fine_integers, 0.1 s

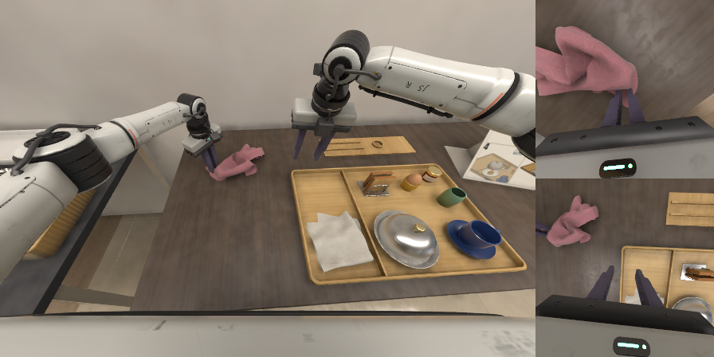R 520 -112 1000, 17 5 -98, -4 -100 -6, 50. L 618 215 833, 0 0 -100, -83 55 0, 13. Base. Head 0 52. Camera 145 0 1361, 62 0 -78, 0 -100 0
51976,-11193,99992,-30715,666,-2560,4988,61787,21481,83333,-14853,27668,17,1345,0,0,0,1,9017

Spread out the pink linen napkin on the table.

52015,-11173,99974,-30718,667,-2551,4988,61692,21579,82834,-14873,27686,81,654,-2,-2,1,27,9007
